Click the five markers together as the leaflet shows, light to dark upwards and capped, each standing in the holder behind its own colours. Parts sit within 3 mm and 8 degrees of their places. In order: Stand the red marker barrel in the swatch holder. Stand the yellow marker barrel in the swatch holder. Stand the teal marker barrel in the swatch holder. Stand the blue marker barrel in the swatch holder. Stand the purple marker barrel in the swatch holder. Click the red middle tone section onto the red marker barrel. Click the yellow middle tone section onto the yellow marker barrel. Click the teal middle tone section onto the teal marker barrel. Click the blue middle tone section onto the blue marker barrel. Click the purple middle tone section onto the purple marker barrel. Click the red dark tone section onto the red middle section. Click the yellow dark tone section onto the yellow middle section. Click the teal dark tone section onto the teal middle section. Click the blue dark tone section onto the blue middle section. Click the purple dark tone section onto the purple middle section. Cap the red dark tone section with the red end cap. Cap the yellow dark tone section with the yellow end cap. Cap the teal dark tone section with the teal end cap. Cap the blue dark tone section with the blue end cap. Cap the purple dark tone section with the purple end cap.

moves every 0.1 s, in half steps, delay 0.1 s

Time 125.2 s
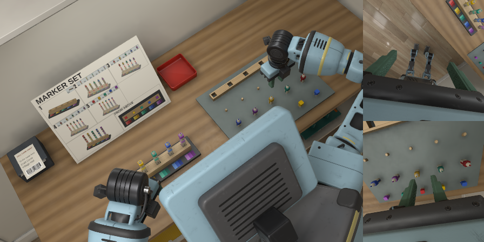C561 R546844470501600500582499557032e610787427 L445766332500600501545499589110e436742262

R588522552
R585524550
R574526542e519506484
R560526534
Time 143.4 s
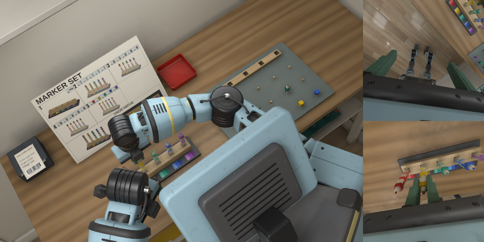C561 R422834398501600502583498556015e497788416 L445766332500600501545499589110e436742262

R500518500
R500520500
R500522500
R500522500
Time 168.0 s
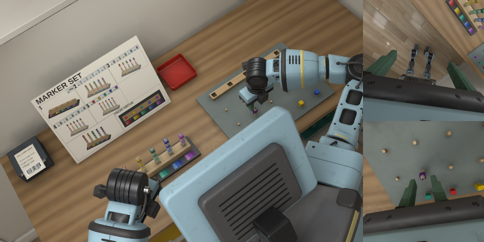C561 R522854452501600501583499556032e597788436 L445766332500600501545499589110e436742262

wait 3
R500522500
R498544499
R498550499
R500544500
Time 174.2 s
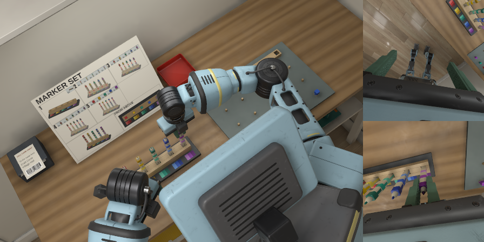C561 R456838421500600502583499556019e531790440 L445766332500600501545499589110e436742262

hold
R500496500
R500476500
R504454501
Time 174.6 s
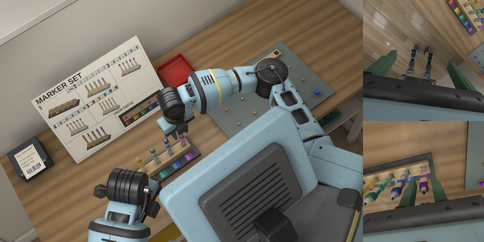C561 R456837421500600501583499556032e531790440 L445766332500600501545499589110e436742262

R521436505
R543432512e536466512
R571456522
R590490526
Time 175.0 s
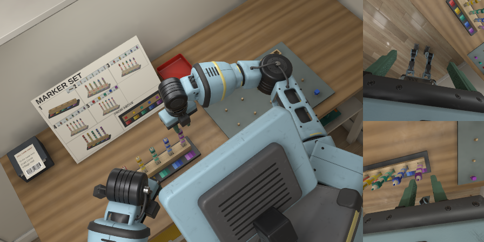C561 R461825422500600502583499556032e535785441 L445766332500600501545499589110e436742262

R597514530
R597526530
R593530529
R593532529
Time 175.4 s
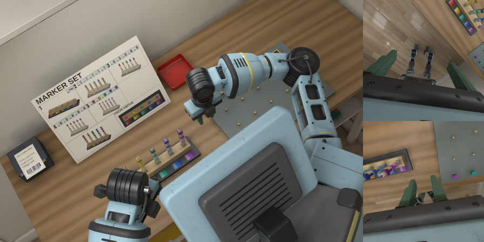C561 R482826428500600501583499556032e556787445 L445766332500600501545499589110e436742262

R594534527
R593534526
R593536529
R591536528
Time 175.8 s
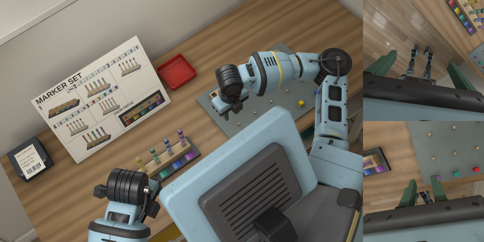C561 R505835435500600501583499556032e585788441 L445766332500600501545499589110e436742262

R593534529
R593534529e591494458
R591536528e587498452
R590538526
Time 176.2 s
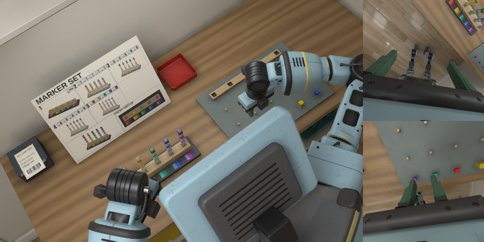C561 R523842440500600501583499556032e600787434 L445766332500600501545499589110e436742262

R587544527
R581548525
R563550519
R542548514
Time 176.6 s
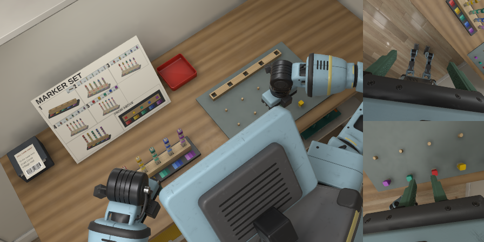C561 R544852446500600500583499556032e617785421 L445766332500600501545499589110e436742262

R521540508e508502493
R508530503e500506500
R502516501
hold
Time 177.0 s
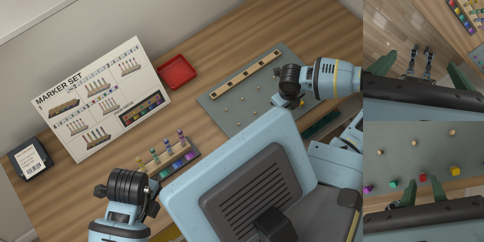C561 R548861447501600500582499557032e618785420 L445766332500600501545499589110e436742262

hold
hold
hold
R500518497
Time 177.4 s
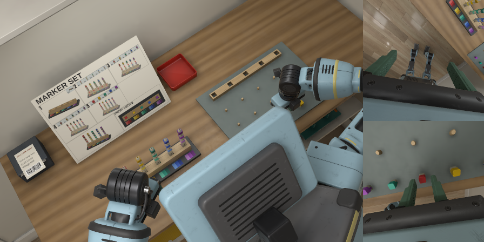C561 R548861447501600501583499556032e618785420 L445766332500600501545499589110e436742262

R500532497
R498530499
R498522499
R500512500
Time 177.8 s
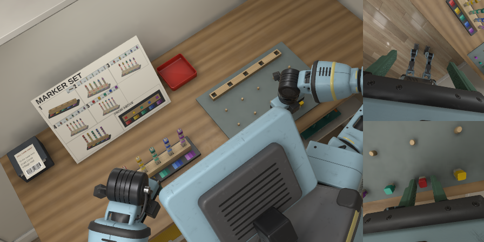C561 R548866447501600500582499557032e617785421 L445766332500600501545499589110e436742262

hold
hold
R500500500500500500468
hold
hold
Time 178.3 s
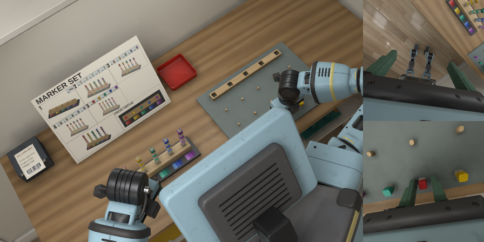C561 R548867447501600500582499557021e617785422 L445766332500600501545499589110e436742262

hold
hold
hold
R500476500
R497448498
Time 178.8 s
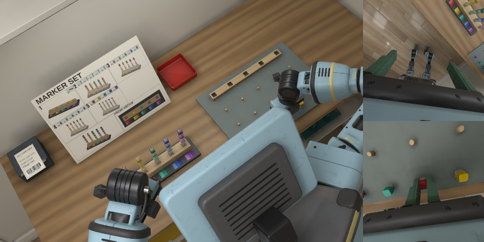C561 R548867447501600500582499557015e617785421 L445766332500600501545499589110e436742262

R486424492e504504495
R469414485e492508507
R449420478e472508524
R430432471
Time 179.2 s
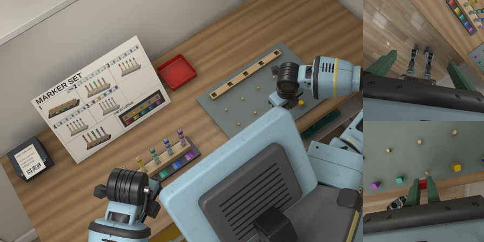C561 R545852445500600501583499556015e618786421 L446766332500600501545499589110e436742262

R419444465
R413452463
R410462461
R408466460
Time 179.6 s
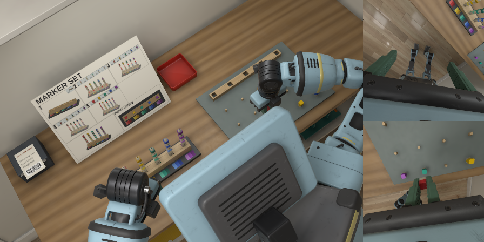C561 R528839438501600501583499556015e605787431 L445766332500600501545500589110e436742262

R407470461
R407472461
R405472460e389498530
R408470460e389490520
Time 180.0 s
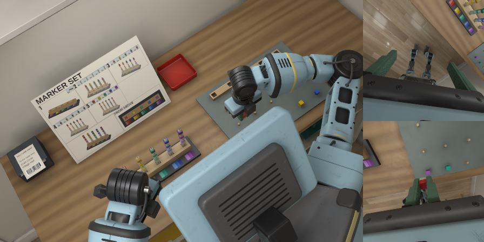C561 R505831429501600501583499556015e576788443 L445766332500600501545500589110e436742262

R408470460e392490512
R408472460e390492504
R407470461e389490495
R407470461e397486489
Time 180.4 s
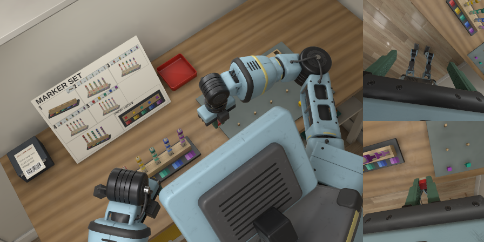C561 R487825421501600501583499556015e558787445 L445766332500600501545500589110e436742262

R405470460e395484480
R407472461e400482474
R408474460500498500500e403474466
R408470460e412460460
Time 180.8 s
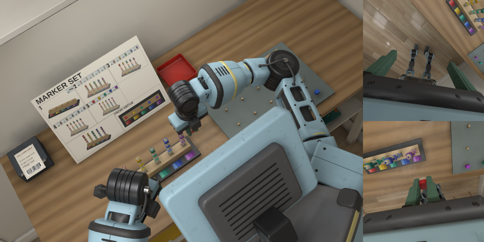C561 R466819413501600501583498556015e535783441 L445766332500600501545500589110e436742262

R405470460e417460454
R405472460e413476446
R407472461e417480441
R407476461
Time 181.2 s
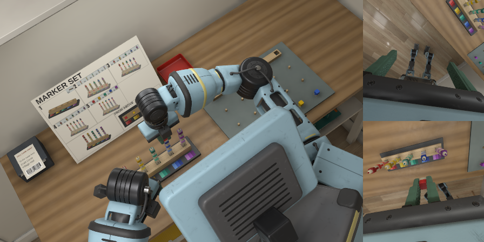C561 R445812404501600501582498557015e515776431 L445766332500600501545500589110e436742262

R405482460500500503500
R405496460
R410518464
R419542468
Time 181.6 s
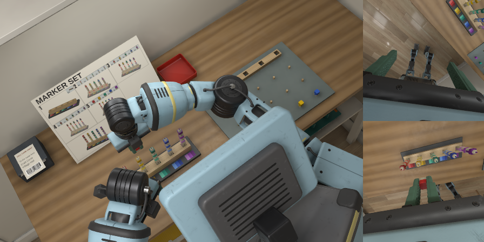C561 R424809395501600501583498556015e497773414 L445766332500600501545500589110e436742262

R445560480
R472564491
R490554497
R497536500
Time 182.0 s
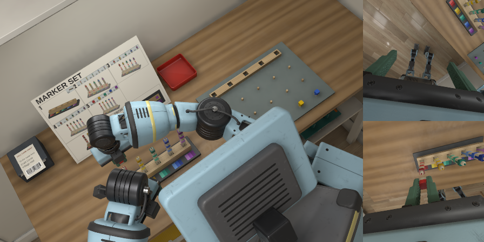C561 R412819390500600502582498557015e487777402 L445766332500600501545499589110e436742262

R499518502
hold
hold
R502500501
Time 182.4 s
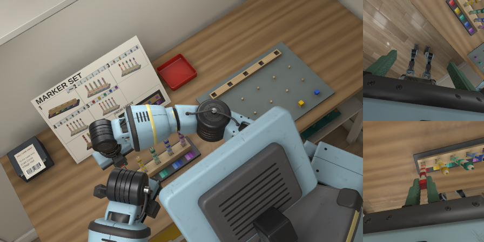C561 R411824390500600502582499557015e487780402 L445766332500600501545499589110e436742262

hold
hold
hold
R500506497e498494499
R498512496
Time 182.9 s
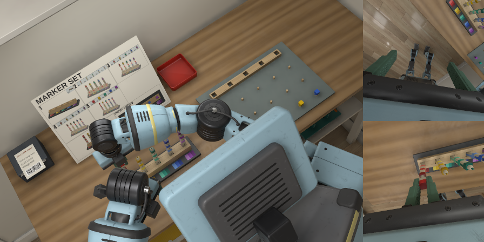C561 R411825390500600502582499557015e487780402 L445766332500600501545499589110e436742262

R498514496
R498518499
R500518500
R500518500
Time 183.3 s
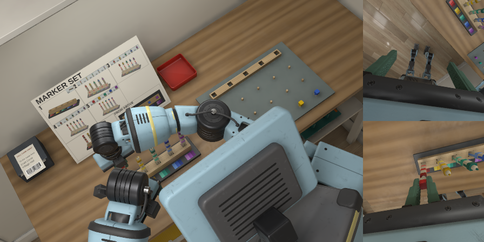C561 R411828390500600502582499557015e487781402 L445766332500600501545499589110e436742262

R500520500
R500522500
R500522500
R499518502
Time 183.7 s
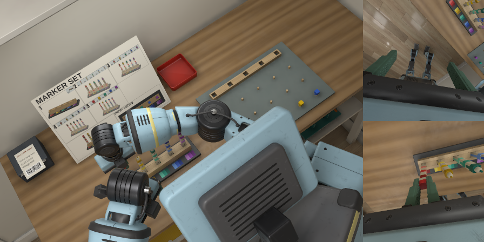C561 R411830390499600502582499557015e487782403 L446766332500600501545499589110e436742262

R499504502
R500490500
R500488500
hold
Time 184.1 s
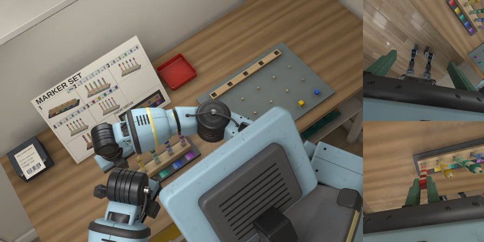C561 R411830390500600502582499557015e487782403 L445766332500600501545499589110e436742262

hold
hold
hold
R500506500
R500512500500500500518
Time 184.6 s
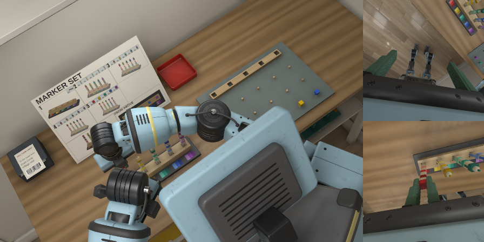C561 R411828390500600502582499557015e487782402 L445766332500600501545499589110e436742262

hold
hold
hold
R500496500
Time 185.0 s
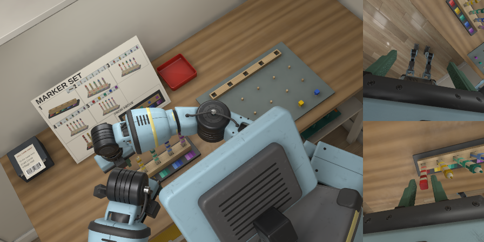C561 R411830390500600502582499557033e487783403 L445766332500600501545499589110e436742262

R503474502
R512448507
R540436517
R567438530e552470571
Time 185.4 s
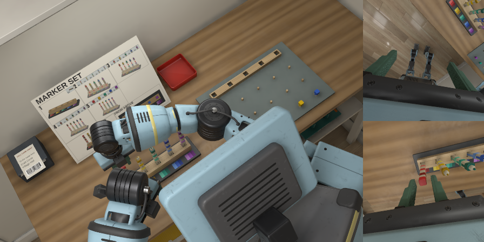C561 R412824390500600502582499557033e488780404 L445766332500600501545499589110e436742262

R588460542e572478588
R600482546
R604502547
R603514546
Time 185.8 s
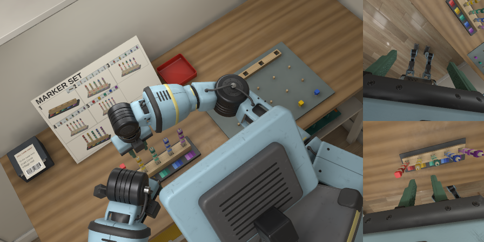C561 R430815398499600502582499557033e502776421 L445766332500600501545499589110e436741262

R603518546
R603518546
R604520547
R604520547e602510543
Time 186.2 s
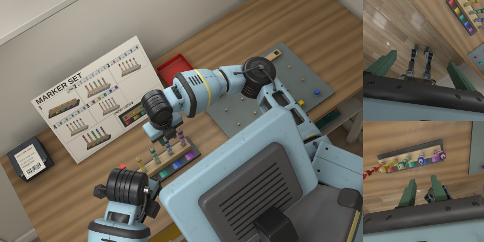C561 R452818408499600502582500557033e523780436 L445766332500600501545499589110e436741262

R603520546
R603518546
R602518547
R602520547
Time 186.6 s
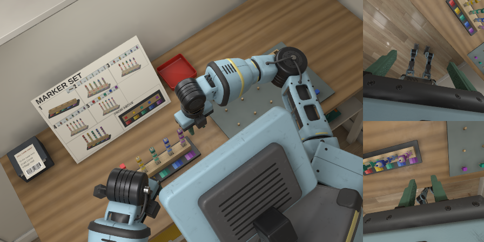C561 R475822418499600501582500557033e546783444 L445766332500600501545499589110e436742262

R600520546
R601518545
R601518545
R600518546501500498500
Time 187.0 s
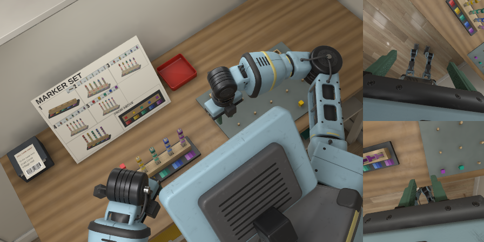C561 R500827429500600501582500557033e578787443 L445766332500600501545499589110e436742262

R600518546
R600518546
R600518546e602506453
R598518545e591508448
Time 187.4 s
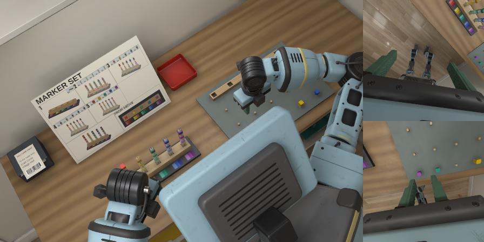C561 R520830438500600501582499557033e596788436 L445766332500600501545499589110e436742262

R600520546e587510442
R598524545e578508441
R597532544e564506443
R592542543
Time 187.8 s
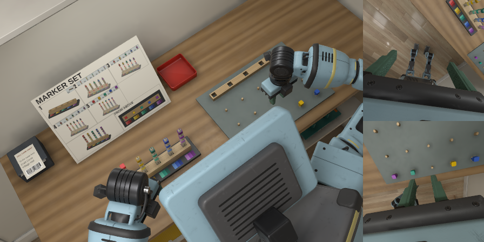C561 R542835448500600501582499557033e615790423 L445766332500600501545499589110e436742262

R583558539
R568570533
R546574522e519504477
R526572512e507508490
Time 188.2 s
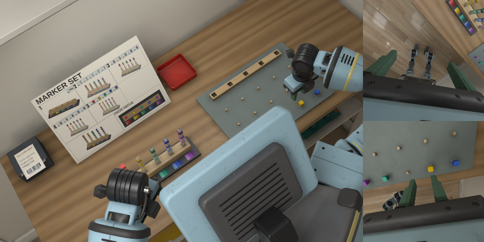C561 R560847456501600500582499557033e625789413 L445766332500600501545499589110e436742262

R510556507e500504500
R503538502e498502503
R500518500e499502502
R500506500500502500500
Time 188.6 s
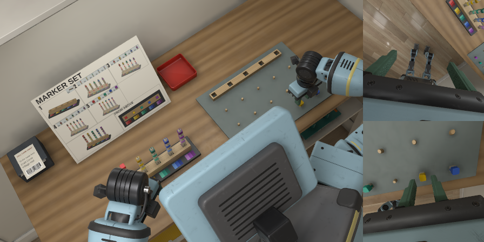C561 R564860457501600501582499557033e625791412 L445766332500600501545499589110e436742262

hold
hold
hold
R498516499
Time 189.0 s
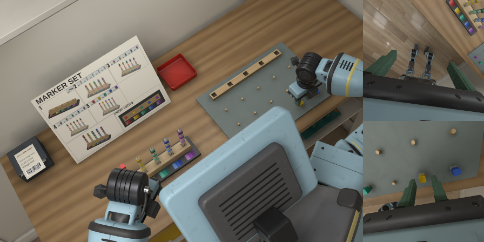C561 R564860457501600501583499556033e625791412 L445766332500600501545499589110e436742262

R498532499
R500532500
R500522500
R500512500
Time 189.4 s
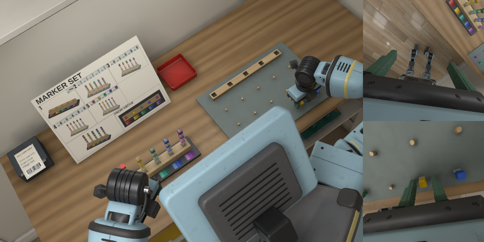C561 R564866457501600501583499556033e625791413 L445766332500600501545499589110e436742262

R500504500
hold
R500500500500500500468
hold
hold
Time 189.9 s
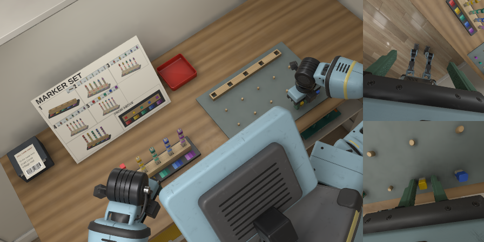C561 R564867457501600501583499556020e624791414 L445766332500600501545499589110e436742262

hold
hold
hold
R498474499
R489446494e504500495
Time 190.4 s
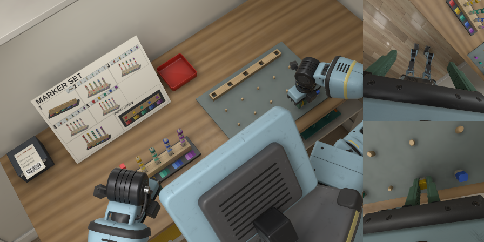C561 R564867457501600501583499556015e624791414 L445766332500600501545499589110e436742262

R461436482e495502506
R431438469e478504526
R413446463
R408452460
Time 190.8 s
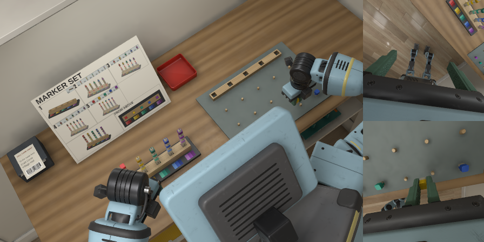C561 R556854454501600501583499556015e623791416 L446766332500600501545499589110e436742262

R406458458
R405462457
R405464457
R402464458
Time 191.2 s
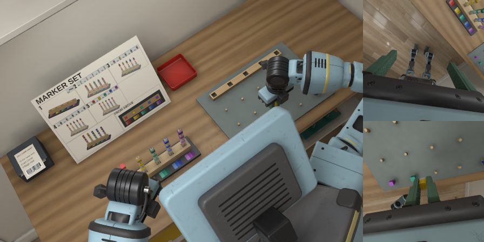C561 R535845445501600501583499556015e610790428 L445766332500600501545500589110e436742262

R402464458
R404464459
R402462458
R402462458e393482531
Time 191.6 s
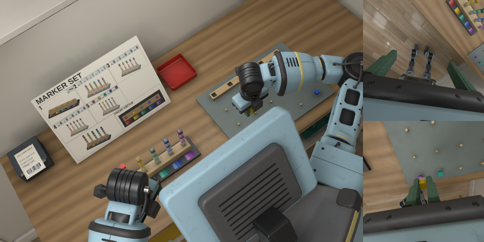C561 R510835435501600501583499556015e584788441 L445766332500600501545500589110e436742262

R404464459e392478522
R404464459e392476515
R405464457
R404460459
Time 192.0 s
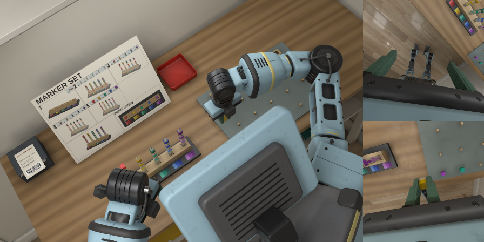C561 R492829427501600501583498556015e566784444 L445767332500600501545500589110e436742262

R404462459
R402464458
R403464456
R405464457e400472467
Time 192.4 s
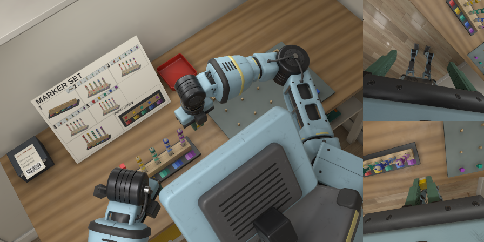C561 R467819417501600502583498556015e536778441 L445766332500600501545500589110e436742262

R404464459499498502500e406468456
R402464458
R402472458
R399480458
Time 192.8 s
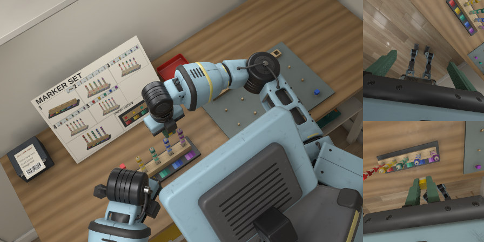C561 R446811408501600501582499557015e515773430 L445766332500600501545500589110e436742262

R402504458
R411528462
R436552475
R465566487
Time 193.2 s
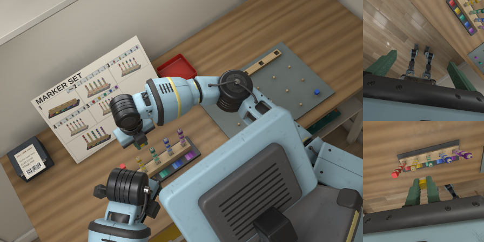C561 R427812400501600501583499556015e501773419 L445766332500600501545500589110e436742262

R487558498e496520499
R497540500e502510504
R500520500e502506504
Re499508502
